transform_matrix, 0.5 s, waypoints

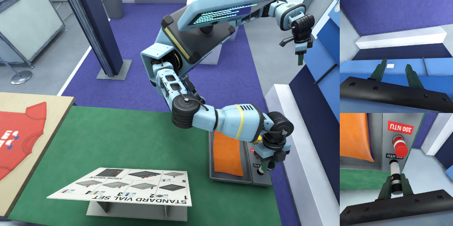R 704 -294 108, 40 -23 -89, 51 86 0, 24. L 563 393 148, 46 12 -88, -26 97 0, 52. Base. Camera 553 -662 760, -41 38 -83, 72 69 -4
right matrix: -0.764 0.507 0.399 0.704 0.449 0.862 -0.235 -0.294 -0.463 0.000 -0.886 0.108; gripper: 0.024
left matrix: -0.848 -0.259 0.463 0.563 -0.229 0.966 0.120 0.393 -0.478 -0.004 -0.878 0.148; gripper: 0.052
base: 0.000 0.000 0.000

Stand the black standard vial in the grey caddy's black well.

right matrix: -0.764 0.507 0.400 0.705 0.450 0.862 -0.234 -0.296 -0.463 0.001 -0.886 0.103; gripper: 0.017
left matrix: -0.846 -0.260 0.465 0.563 -0.228 0.966 0.124 0.393 -0.481 -0.001 -0.877 0.148
